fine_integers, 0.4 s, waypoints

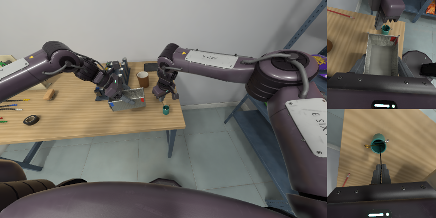R 570 75 83, 17 17 -97, -69 72 0, 2. L 501 214 156, 19 -59 -79, -95 -32 1, 70. Base. Head 7 51. Camera 132 11 541, 62 7 -78, 12 -99 0
57048,7499,8350,-10848,27026,1382,204,50129,21375,15627,21540,-15449,7408,6976,0,0,0,1177,8867

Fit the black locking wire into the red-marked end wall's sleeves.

59133,9584,12396,-10845,27027,1361,0,50102,21447,15686,21549,-15460,7414,5971,12,-8,-1,1180,8865
